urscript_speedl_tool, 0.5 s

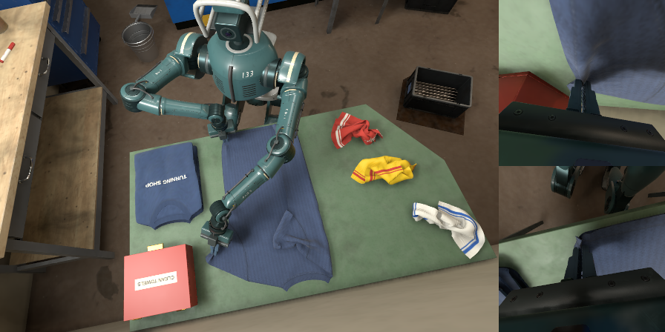R -193 1029 565, 1 100 -1, 98 -1 19, 4. L -218 1025 73, -23 79 -57, 93 1 -36, 4. Base. Camera 1843, -7 92 38, 100 8 0

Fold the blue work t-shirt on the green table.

speedl(in_tool([-0.002, 0.015, -0.023, 0.01, 0.05, 0.00]), a=5) # right
rq_move(242) # right
speedl(in_tool([-0.018, 0.042, -0.069, -0.11, 0.05, -0.12]), a=5) # left
rq_move(243) # left
set_base([0.000, 0.000, 0.000])
